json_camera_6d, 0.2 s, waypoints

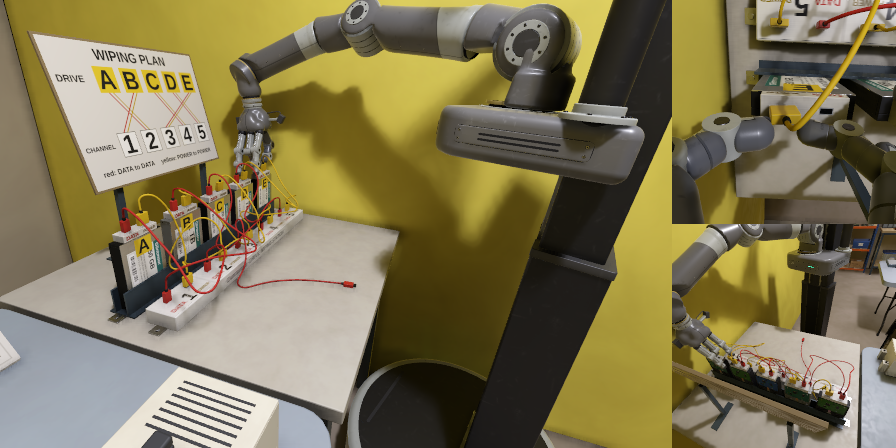R -247 -201 1104, 8 93 36, -29 37 -88, 16, tips 0 -20 157, 30 94 176, 0 20 161, -30 95 177. Base. Camera 454, 8 -92 -39
{"arm": {"position": [-0.247, -0.201, 1.104], "rotation": [0.953, 0.038, -0.302, -0.294, 0.368, -0.882], "gripper": 0.016, "thumb": [0.000, -0.020, 0.157], "index": [0.030, 0.094, 0.176], "middle": [0.000, 0.020, 0.161], "ring": [-0.030, 0.095, 0.177]}, "base": [0.000, 0.000, 0.000]}

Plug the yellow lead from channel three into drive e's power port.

{"arm": {"position": [-0.246, -0.197, 1.108], "rotation": [0.953, 0.032, -0.302, -0.292, 0.371, -0.882], "gripper": 0.002, "thumb": [0.000, -0.003, 0.148], "index": [0.030, 0.095, 0.176], "middle": [0.000, -0.012, 0.140], "ring": [-0.030, 0.094, 0.177]}, "base": [0.000, 0.000, 0.000]}
